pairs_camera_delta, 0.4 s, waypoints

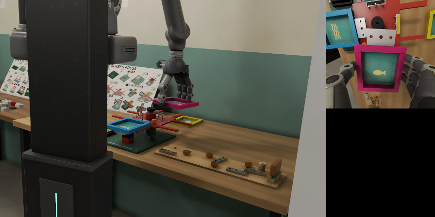R 46 -43 1393, -5 97 22, 68 -13 73, 125, tips 0 -77 176, 30 70 178, 0 71 178, -30 71 179. Base. Camera 1267, 5 -97 -22

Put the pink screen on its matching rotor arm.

position x=+22 y=+58 z=+5 rotation rx=+0.7 ry=-8.4 rz=-1.7 grip=-15 thumb thumb_x=+0 thumb_y=+18 thumb_z=+2 index index_x=+0 index_y=-10 index_z=+1 middle middle_x=+0 middle_y=-10 middle_z=+1 ring ring_x=+0 ring_y=-9 ring_z=+1 | base forward=+0 left=+0 turn_left=+0.0
